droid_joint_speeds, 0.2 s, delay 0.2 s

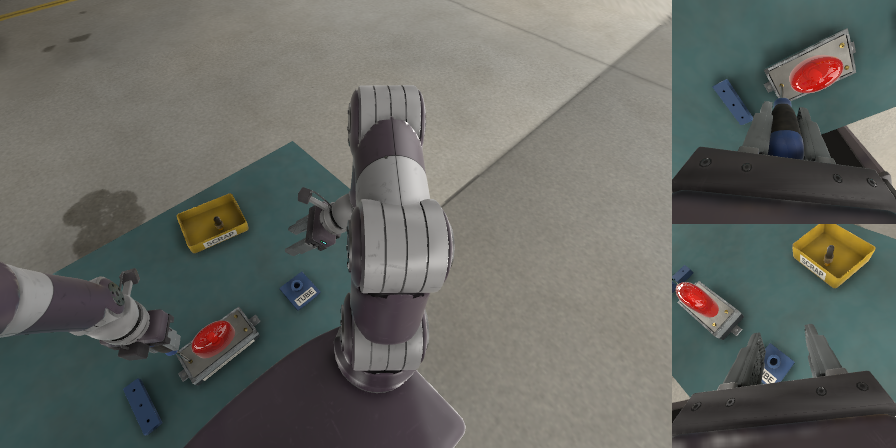R joints 41 12 57 100 84 47 14, 384 -256 179, 51 52 -69, 72 -70 1, 50. L joints -18 12 34 111 6 20 157, 355 85 189, 2 -4 -100, -58 -82 2, 30. Torso joints 869. Base. Camera -6 -49 855, 43 -38 -82, -66 -75 0

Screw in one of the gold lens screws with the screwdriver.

[0.00, 0.00, 0.00, 0.00, 0.00, 0.00, 0.00, 0.46, 0.01, 0.00, 0.05, -0.10, -0.02, 0.15, -2.13, 0.78, 0.000, 0.000, 0.000, 0.00]
